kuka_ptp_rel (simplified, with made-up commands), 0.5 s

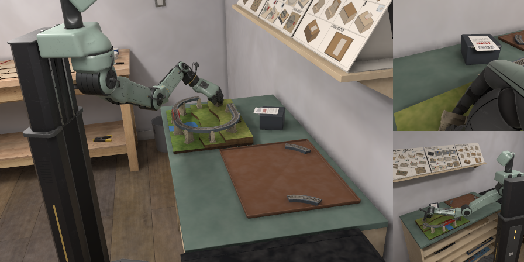R joints -80 54 46 -45 -85 117, 379 746 70, 25 47 -85, 88 -48 -1, 4, tips 20 39 149, 21 71 150, 8 54 75, -13 52 67. Torso joints 580. Base. Camera 744 -1348 876, -21 88 -42, 98 20 -6

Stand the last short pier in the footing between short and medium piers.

PTP_REL {A1 -0.01, A2 0.15, A3 0.25, A4 0.01, A5 -0.28, A6 -0.26}
GRIP(10.2)
SET_thumb({thumb_x -2.3, thumb_y -17.0, thumb_z 3.5})
SET_index({index_x -2.1, index_y 17.3, index_z 4.1})
